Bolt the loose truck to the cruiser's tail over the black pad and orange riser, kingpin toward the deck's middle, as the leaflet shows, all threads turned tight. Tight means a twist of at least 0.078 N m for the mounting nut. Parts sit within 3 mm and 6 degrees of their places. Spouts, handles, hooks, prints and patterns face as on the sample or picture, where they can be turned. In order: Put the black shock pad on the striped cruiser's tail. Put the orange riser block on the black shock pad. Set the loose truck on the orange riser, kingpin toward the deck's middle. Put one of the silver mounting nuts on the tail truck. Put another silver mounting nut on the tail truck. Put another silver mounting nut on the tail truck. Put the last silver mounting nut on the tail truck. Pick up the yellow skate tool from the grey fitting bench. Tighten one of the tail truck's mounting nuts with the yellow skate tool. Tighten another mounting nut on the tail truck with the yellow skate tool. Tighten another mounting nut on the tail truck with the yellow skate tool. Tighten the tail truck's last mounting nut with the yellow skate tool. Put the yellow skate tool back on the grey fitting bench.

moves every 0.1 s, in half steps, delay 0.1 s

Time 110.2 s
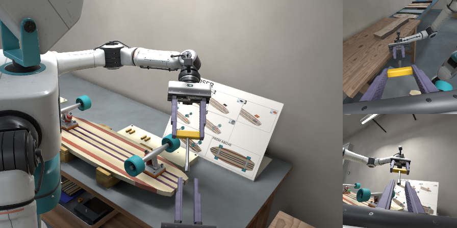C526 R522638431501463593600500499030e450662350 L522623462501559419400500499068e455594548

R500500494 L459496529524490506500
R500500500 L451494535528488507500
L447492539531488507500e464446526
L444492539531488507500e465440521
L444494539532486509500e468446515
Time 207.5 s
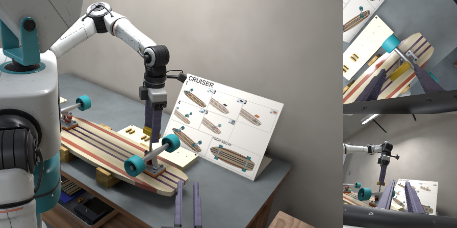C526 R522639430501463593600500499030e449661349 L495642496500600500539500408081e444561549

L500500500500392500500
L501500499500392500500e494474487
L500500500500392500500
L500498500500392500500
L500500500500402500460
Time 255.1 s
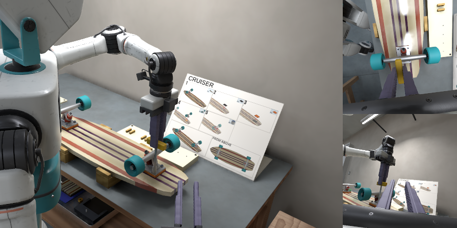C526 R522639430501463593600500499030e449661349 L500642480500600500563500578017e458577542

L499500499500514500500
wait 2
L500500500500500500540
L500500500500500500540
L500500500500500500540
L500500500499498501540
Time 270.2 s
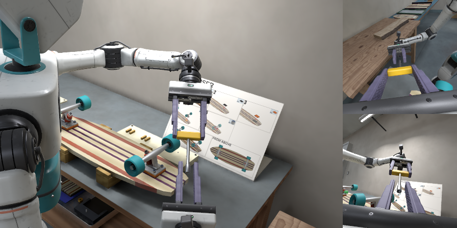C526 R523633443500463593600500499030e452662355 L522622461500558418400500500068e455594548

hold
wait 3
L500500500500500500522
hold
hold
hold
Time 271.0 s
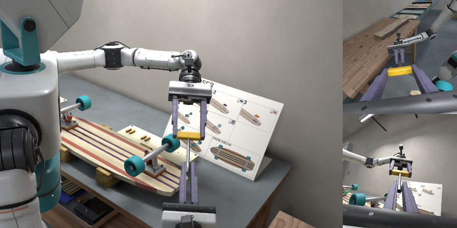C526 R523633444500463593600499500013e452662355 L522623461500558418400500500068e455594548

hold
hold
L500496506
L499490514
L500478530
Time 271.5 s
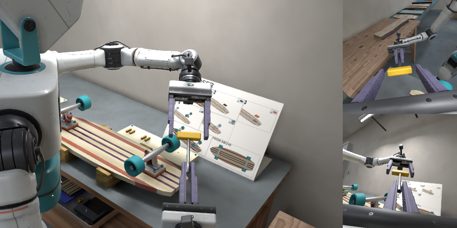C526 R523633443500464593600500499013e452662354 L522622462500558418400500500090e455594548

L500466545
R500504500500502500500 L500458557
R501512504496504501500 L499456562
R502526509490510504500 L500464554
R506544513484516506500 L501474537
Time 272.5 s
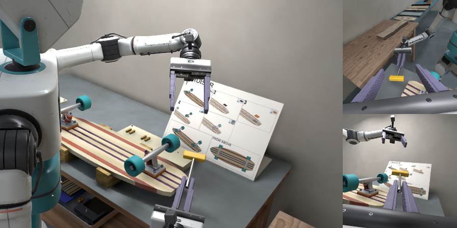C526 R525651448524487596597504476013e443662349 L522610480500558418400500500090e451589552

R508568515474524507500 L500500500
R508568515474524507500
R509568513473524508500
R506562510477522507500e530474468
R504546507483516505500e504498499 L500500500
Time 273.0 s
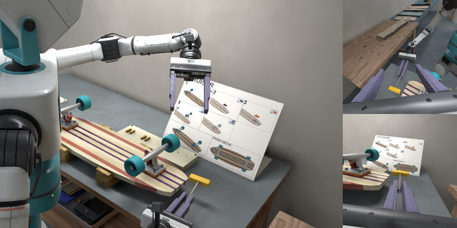C526 R527670452545513588589501454013e443658341 L522610480500558418400500500090e451589552

R504540507486514505500e473524532
R505538503490510504500e476522530
R503532500e494508511
R501518499
R501508499
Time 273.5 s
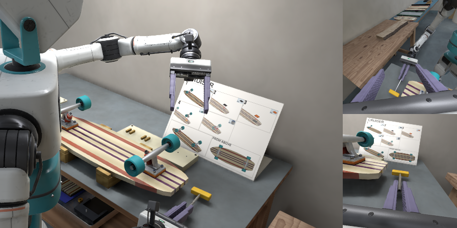C526 R528680453552522582585500447013e441660344 L522610480500558418400500500090e451589552

hold
hold
R494498505
R485498513
R472500525
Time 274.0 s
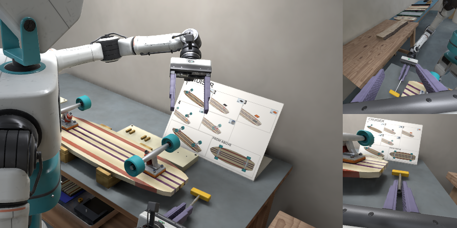C526 R527680454552523582585499447013e441660344 L522610480500558418400500500090e451589552

R458504534
R452504540
R449502542
R448504544501500501500
R449504542
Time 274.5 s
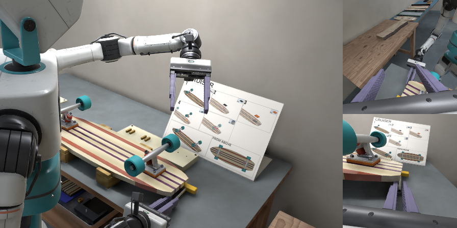C526 R515681464552523582584500446013e428665355 L522610480500558418400500500090e451589552

R461504535
R472504525
R481504517
R488504513
hold
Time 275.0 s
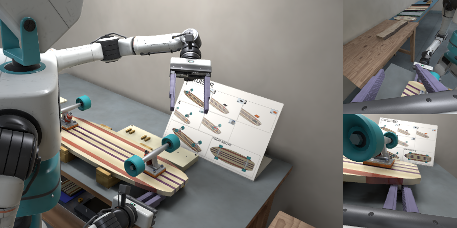C526 R507683472552522582584500446013e418667363 L522610480500558418400500500090e451589552

R499502501501500499515
hold
hold
hold
hold
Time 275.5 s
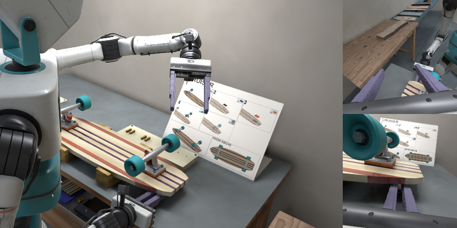C526 R507683472552522582584500446020e418667364 L522610480500558418400500500090e451589552

hold
hold
hold
R495498491
R488498481
R482498471
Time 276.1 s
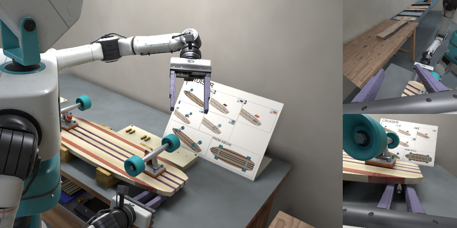C526 R506683471552522583585500447028e418667363 L522610480500558418400500500090e451589552

R482494462
R483490451
R489484440
R504472432
R521460430500500500540
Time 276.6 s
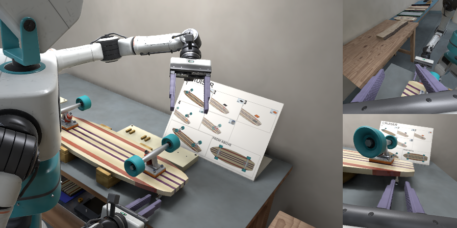C526 R502680458552522582585500447028e415661350 L522610480500558418400500500090e451589552

R534452433500500500540
R542448439500500500540
R544450445500500500540e543462443
R540454451500500500540e544460447
R530466465500502500532e531468462
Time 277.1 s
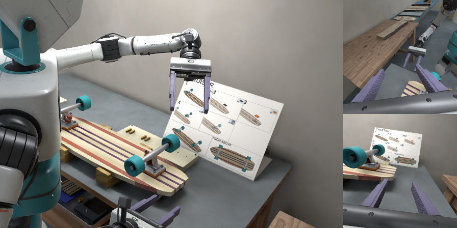C526 R512667441552522583585500447068e424651332 L522609480500558418400500500090e451589552

R518480478e518480478
R508492491e508490491
R503498497501500499500e500498497
hold
hold
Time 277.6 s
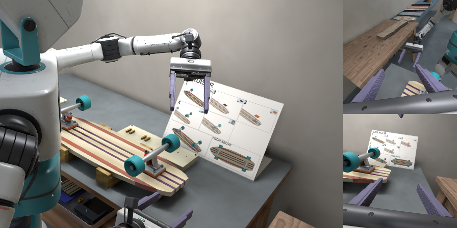C526 R515663437552522583585500447100e429646326 L522610480500558418400500500090e451589552

hold
hold
hold
hold
hold
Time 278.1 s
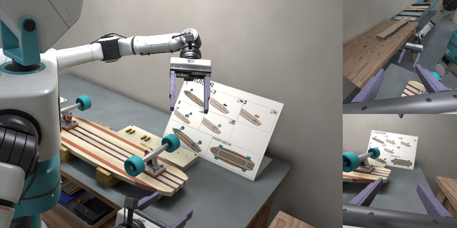C526 R515663437552522582584500446100e429646326 L522610480500558418400500500090e451589552

hold
hold
hold
hold
hold
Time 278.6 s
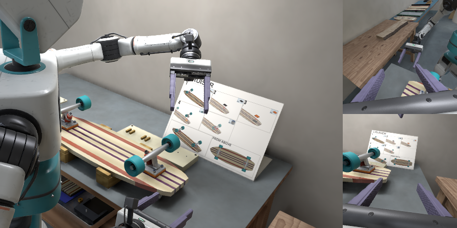C526 R515663437552522582584500446100e429646326 L522610480500558418400500500090e451589552

done
